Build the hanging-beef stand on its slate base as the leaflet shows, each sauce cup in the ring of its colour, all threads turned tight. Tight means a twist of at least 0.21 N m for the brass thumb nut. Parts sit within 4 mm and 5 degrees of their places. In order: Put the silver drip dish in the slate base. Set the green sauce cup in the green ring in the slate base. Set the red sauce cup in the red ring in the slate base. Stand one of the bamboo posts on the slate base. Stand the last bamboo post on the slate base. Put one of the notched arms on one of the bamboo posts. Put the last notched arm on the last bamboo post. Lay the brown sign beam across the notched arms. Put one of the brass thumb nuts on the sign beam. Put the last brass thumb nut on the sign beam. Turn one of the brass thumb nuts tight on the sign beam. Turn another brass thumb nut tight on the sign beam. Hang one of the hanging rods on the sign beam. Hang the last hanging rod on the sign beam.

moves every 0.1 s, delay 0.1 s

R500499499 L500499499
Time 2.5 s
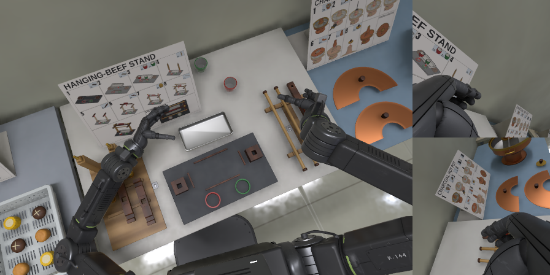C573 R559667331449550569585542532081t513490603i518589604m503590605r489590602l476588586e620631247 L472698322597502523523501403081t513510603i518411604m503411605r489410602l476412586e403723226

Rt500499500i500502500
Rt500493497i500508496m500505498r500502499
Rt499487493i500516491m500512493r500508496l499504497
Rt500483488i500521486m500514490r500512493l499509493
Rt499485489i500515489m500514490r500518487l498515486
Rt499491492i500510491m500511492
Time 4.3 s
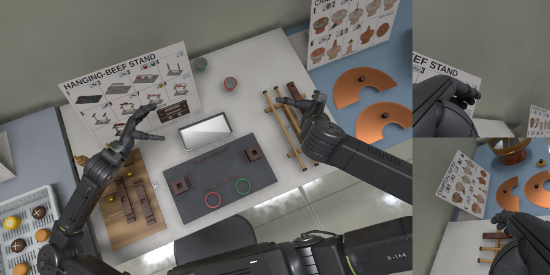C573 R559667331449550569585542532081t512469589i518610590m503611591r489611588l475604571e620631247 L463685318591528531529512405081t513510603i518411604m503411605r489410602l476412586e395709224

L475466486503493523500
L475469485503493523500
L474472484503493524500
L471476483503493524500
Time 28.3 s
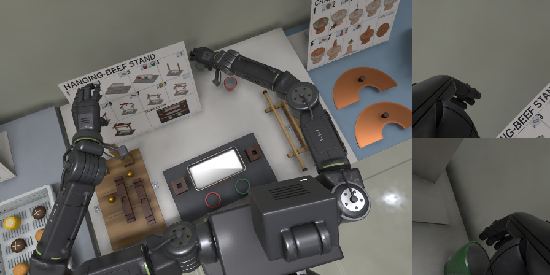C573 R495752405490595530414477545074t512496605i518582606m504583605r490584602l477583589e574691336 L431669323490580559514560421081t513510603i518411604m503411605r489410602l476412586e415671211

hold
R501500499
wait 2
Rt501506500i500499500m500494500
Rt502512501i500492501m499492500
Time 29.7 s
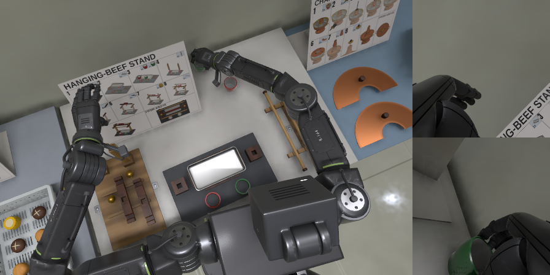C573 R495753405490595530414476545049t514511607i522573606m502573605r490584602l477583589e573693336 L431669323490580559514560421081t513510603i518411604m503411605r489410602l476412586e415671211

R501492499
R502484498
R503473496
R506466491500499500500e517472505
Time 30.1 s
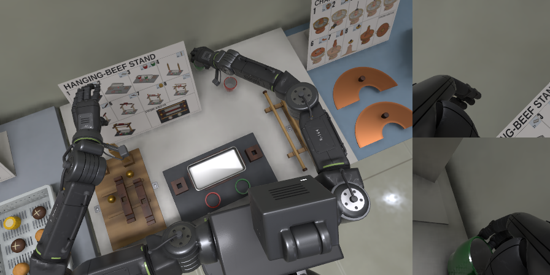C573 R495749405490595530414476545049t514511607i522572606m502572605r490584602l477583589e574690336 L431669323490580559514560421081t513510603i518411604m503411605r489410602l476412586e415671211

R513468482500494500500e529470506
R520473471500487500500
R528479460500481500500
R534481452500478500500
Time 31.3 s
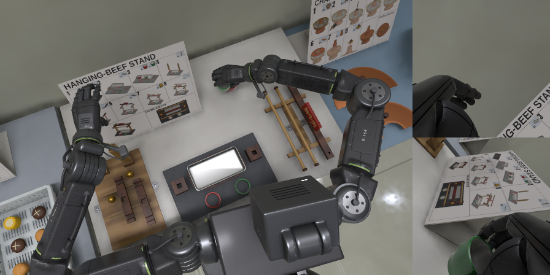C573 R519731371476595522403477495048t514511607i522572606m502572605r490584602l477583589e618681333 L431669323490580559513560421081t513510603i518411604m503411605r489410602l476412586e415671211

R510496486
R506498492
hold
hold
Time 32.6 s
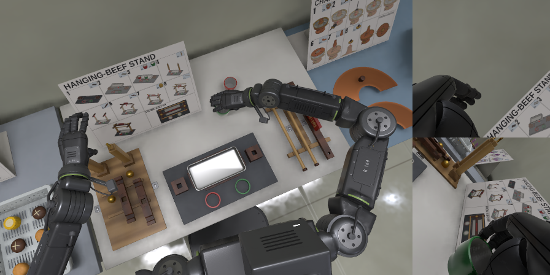C573 R515730344475595520403477490048t514511607i522572606m502572605r490584602l477583589e616682312 L425668300490580559514560421081t513510603i518411604m503411605r489410602l476412586e411671191

B452527500
B459523501
R501500501 B468518501
B480512500
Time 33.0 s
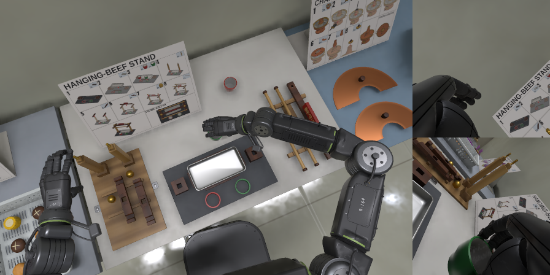C573 R509730322475595520403477489048t514511607i522572606m502572605r490584602l477583589e609682290 L419668278490580559514560421081t513510603i518411604m503411605r489410602l476412586e404671168

hold
hold
R502501502 B500500500
R506495492500497500500
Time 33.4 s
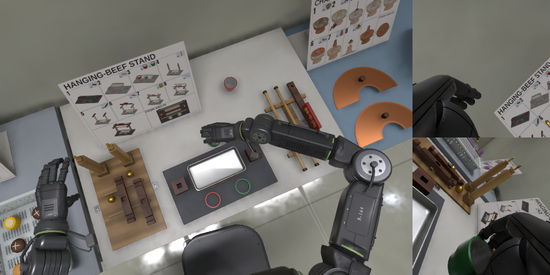C573 R508731319475595520403477490048t514511607i522572606m502572605r490584602l477583589e608682284 L418669276490580559514560421081t513510603i518411604m503411605r489410602l476412586e402671163

R511489480501494500500
R519484470500490499500
R526485465500487499500
R533487457499483499500
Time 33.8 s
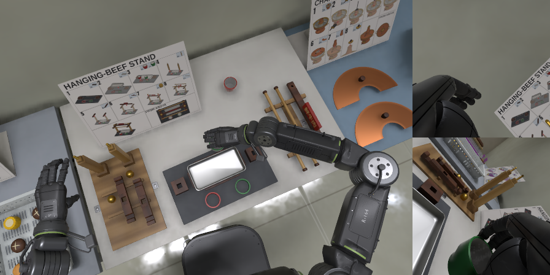C573 R513727312474595518404477481048t514511607i522572606m502572605r490584602l477583589e614682281 L418669275490580559514560421081t513510603i518411604m503411605r489410602l476412586e403671162

R537491450499480499500e535502478
R538503447499478499500e534505476
R536517448499478499500
R532530455499479498500
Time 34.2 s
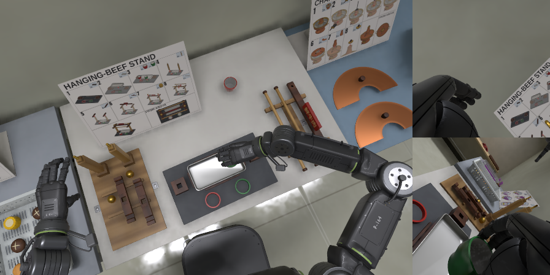C573 R525727296472595512411478460048t514511607i522572606m502572605r490584602l477583589e625683273 L418668275490580559514560421081t513510603i518411604m503411605r489410602l476412586e403671162

R527537463499480498500
R521538471499483499500
R516535477499486499500
R513529482499489499500
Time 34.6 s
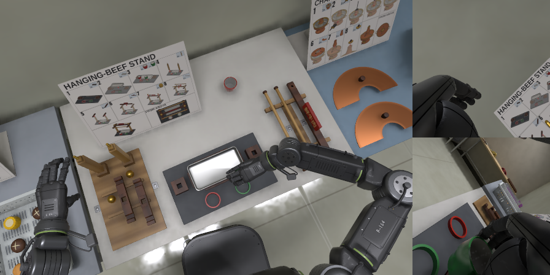C573 R532739285471596506420479444048t514511607i522572606m502572605r490584602l477583589e629689269 L418669275490580559514560421081t513510603i518411604m503411605r489410602l476412586e403671163

R510523486499491499500
R507514491
R503507495500497500500
hold
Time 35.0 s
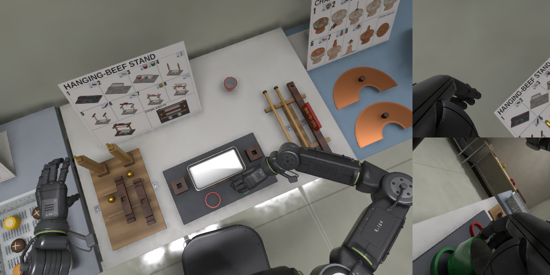C573 R535744282471596503424479438048t514511607i522572606m502572605r490584602l477583589e629691269 L418669275490580559514560421081t513510603i518411604m503411605r489410602l476412586e403671162

hold
hold
R501500499
R501502498
R501504497
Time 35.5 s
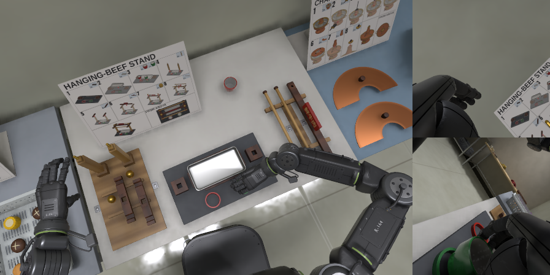C573 R535745282471596503425479438048t514511607i522572606m502572605r490584602l477583589e629691269 L418669275490580559514560421081t513510603i518411604m503411605r489410602l476412586e403671163

R501505497
R501506498
R501506499
R500506499
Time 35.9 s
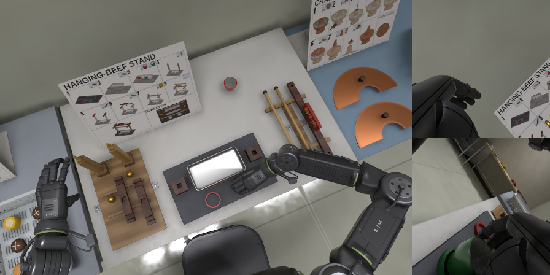C573 R535747281471596503425479438048t514511607i522572606m502572605r490584602l477583589e629692268 L418669275490580559514560421081t513510603i518411604m503411605r489410602l476412586e403671163

R500506499
R500506499
R501505499
hold
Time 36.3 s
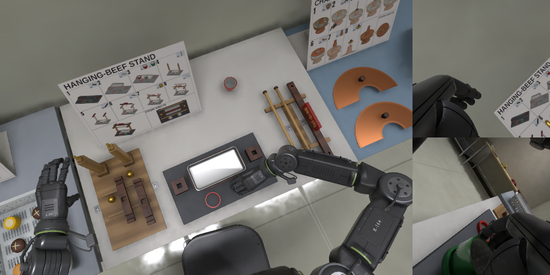C573 R535749281471596503425479438048t514511607i522572606m502572605r490584602l477583589e629693269 L418669275490580559514560421081t513510603i518411604m503411605r489410602l476412586e403671163

hold
hold
Rt498497500i500502500m500508500
Rt498502501
Ri499502500m500508500
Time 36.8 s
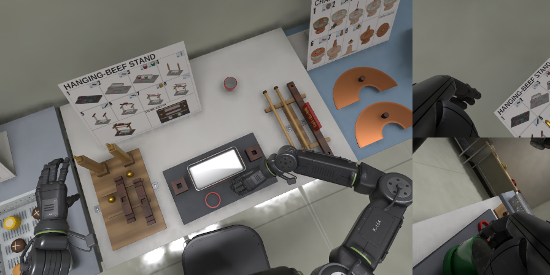C573 R535749281471596503425479438053t512510607i522574606m502577605r490584602l477583589e629693269 L418669275490580559514560421081t513510603i518411604m503411605r489410602l476412586e403671163

Rt499503501m500508500
Rt499495500i499499501m500505500
Rt498489498i500497501m500502500
Rt497483496
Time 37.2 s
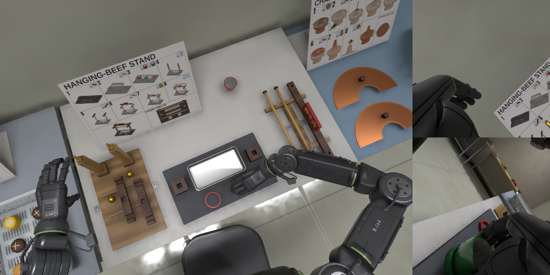C573 R535750281471596503425479438058t511509607i521575607m502584605r490584602l477583589e629693268 L418669275490580559514560421081t513510603i518411604m503411605r489410602l476412586e403671163

Rt499491498i502500500
Rt500499500i502504500
Rt501503501i502505499
Rt501500500i499507499
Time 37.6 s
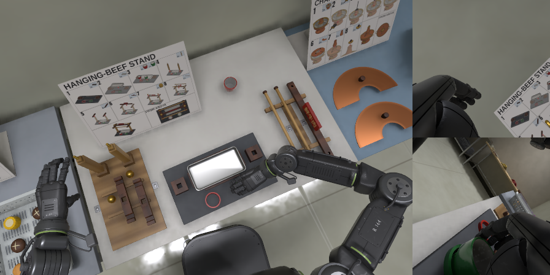C573 R535750281471596503425479438068t510499605i523576607m502584605r490584602l477583589e629693269 L418669275490580559514560421081t513510603i518411604m503411605r489410602l476412586e403671163

Rt500494499i497507499m501500501
Rt499492498m501500500
Rt499493498i496503499
R501495499t503500500i497502499e500495501
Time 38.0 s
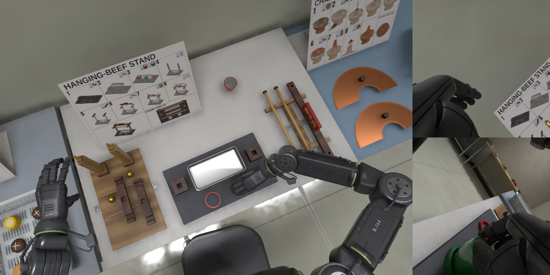C573 R535750281471596503425479438077t510494604i520584606m503584605r490584602l477583589e629693269 L418669275490580559514560421081t513510603i518411604m503411605r489410602l476412586e403671163

R502488499t503508502i498498500m500498500
R504478500t503503501i499500499m500499500
R505468501t501506501i500503499m500498500
R505465506500502500500t501511501i500501500m500497500
